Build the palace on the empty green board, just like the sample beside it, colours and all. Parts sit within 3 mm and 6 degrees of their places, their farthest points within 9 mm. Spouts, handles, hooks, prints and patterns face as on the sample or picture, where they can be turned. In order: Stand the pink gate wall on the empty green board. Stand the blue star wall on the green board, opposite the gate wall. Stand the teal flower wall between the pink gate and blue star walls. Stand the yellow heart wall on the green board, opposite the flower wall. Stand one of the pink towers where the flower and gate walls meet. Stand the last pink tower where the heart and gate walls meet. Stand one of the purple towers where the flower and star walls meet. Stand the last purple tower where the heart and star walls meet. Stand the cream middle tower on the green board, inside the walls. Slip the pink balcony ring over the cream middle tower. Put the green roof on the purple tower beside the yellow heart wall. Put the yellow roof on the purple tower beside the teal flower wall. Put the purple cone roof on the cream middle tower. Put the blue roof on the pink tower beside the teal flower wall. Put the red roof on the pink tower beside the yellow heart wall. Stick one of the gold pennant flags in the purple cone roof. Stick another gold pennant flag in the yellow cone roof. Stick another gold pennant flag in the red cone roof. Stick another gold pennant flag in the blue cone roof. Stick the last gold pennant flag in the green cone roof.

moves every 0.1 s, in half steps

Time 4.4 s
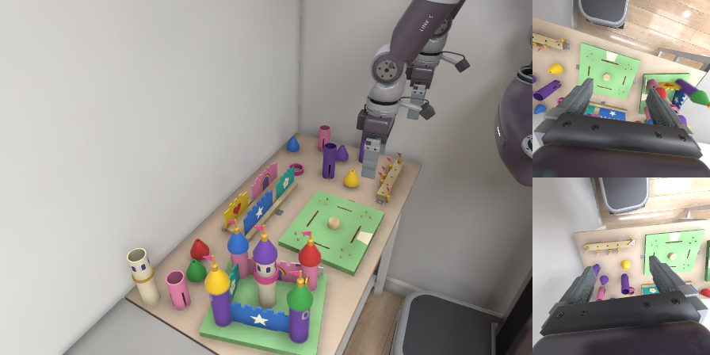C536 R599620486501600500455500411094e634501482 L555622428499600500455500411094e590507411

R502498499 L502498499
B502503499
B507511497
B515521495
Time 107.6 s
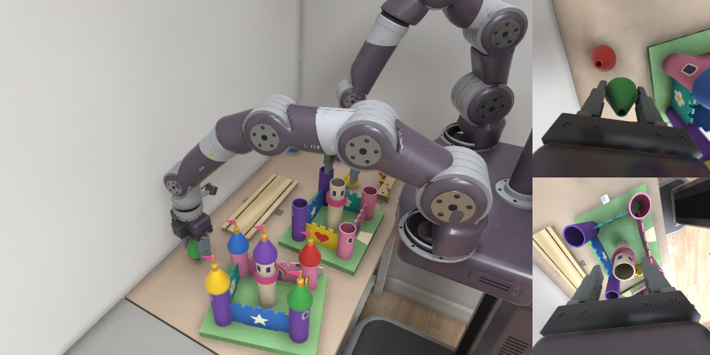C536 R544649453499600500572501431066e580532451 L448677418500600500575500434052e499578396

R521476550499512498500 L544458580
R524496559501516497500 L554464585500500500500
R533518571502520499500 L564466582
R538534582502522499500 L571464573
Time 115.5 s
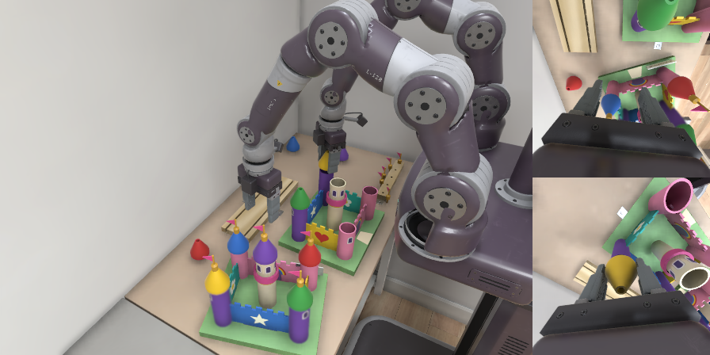C536 R539658476500600500532500405051e573540465 L490652422500600500575500434065e526540397

hold
R500500500
R500504500
R502506499
R503508501
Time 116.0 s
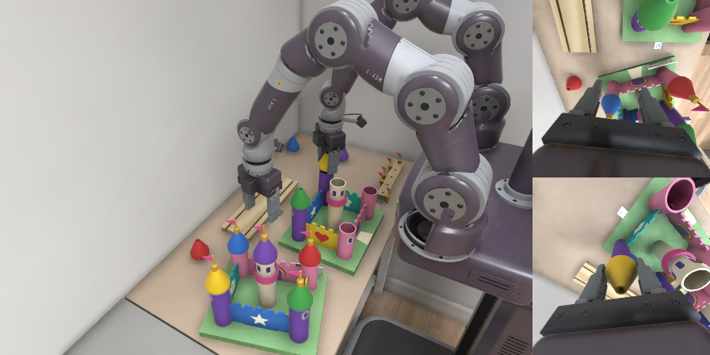C536 R539660476500600500532500405051e572541465 L490652422500600500575500434065e526540397

R503510501
R502510499
R501510497
R501510497
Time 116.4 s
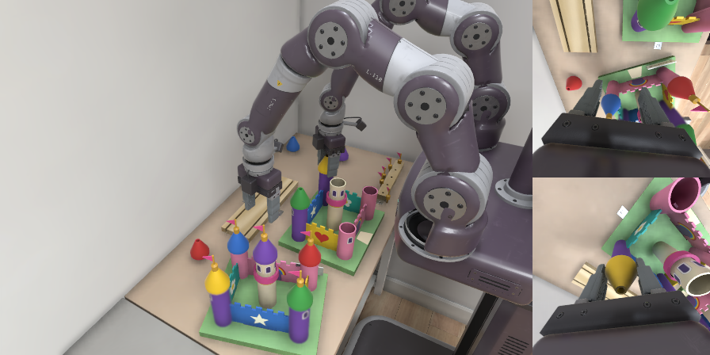C536 R539662476500600500532500405051e571543466 L490652422500600500575500434065e526540397

R502506499
hold
hold
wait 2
R502500499500500500513
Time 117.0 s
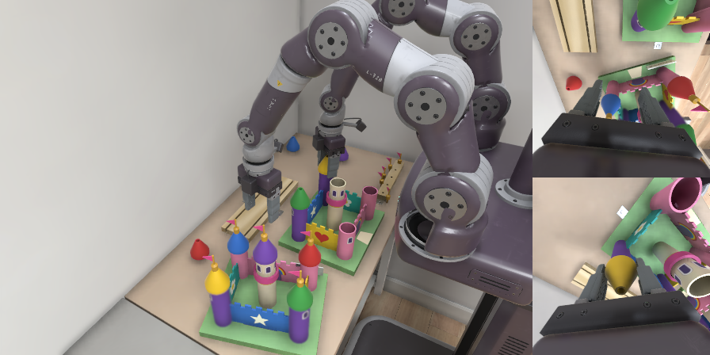C536 R539663476500600500532500405051e570543466 L490652422500600500575500434065e526540397

hold
hold
hold
R502494499
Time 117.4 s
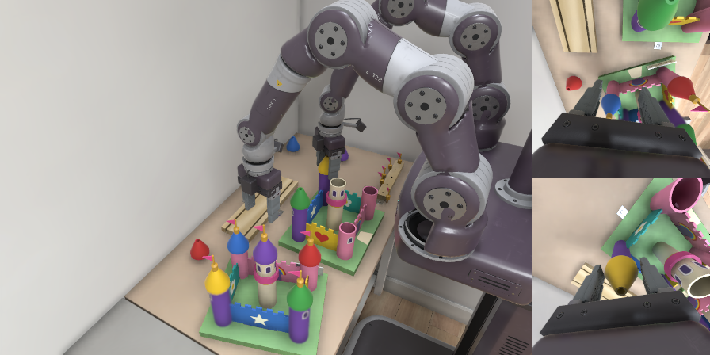C536 R539663476500600500532500405064e570543466 L490652422500600500575500434065e526540397

R502476499
R502452499
R505432503
R507424508
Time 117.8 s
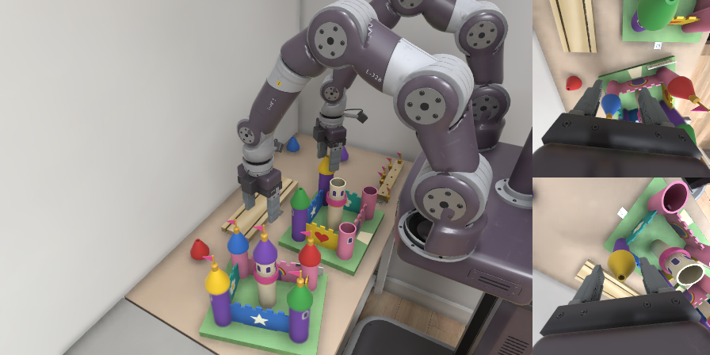C536 R539654477500600500532500405064e575537464 L490652422500600500575500434065e526540397

R509434520
R513450532
R518474547
R522494560
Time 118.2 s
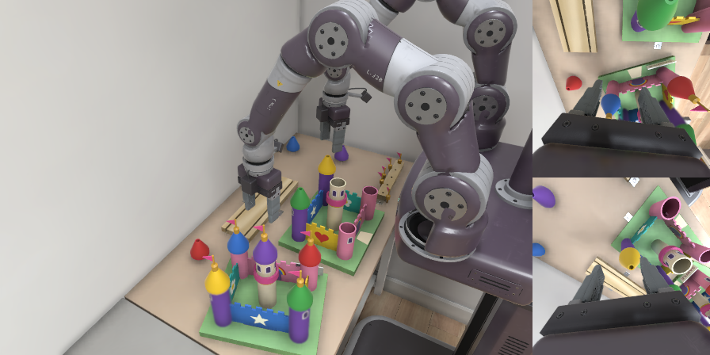C536 R542643483500600500532500405064e583531465 L490652422500600500575500434065e526540397

R527516573
R533534584
R534546588
R534550588
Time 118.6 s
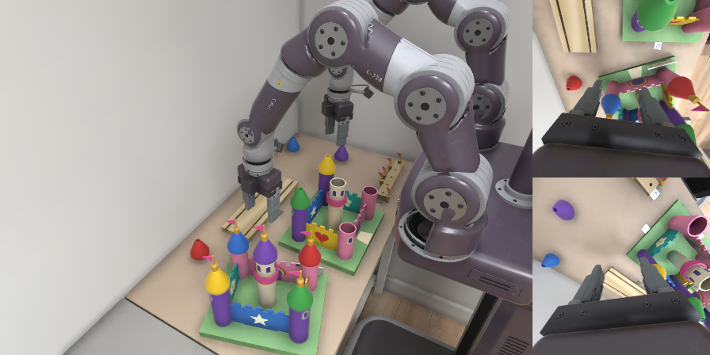C536 R548649501500600499532499405064e582536476 L490652422500600500575500434065e526540397

R534552588
R534552588
R534552588
R534554588
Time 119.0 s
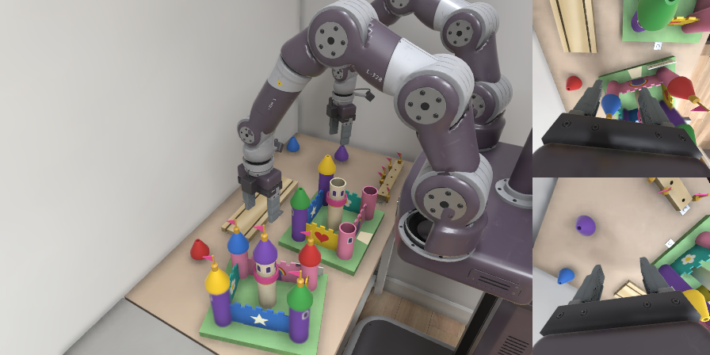C536 R555661520500600499532499405064e582545491 L490652422500600500575500434065e526540397

R533556586
R530558583
R528556575
R525554561
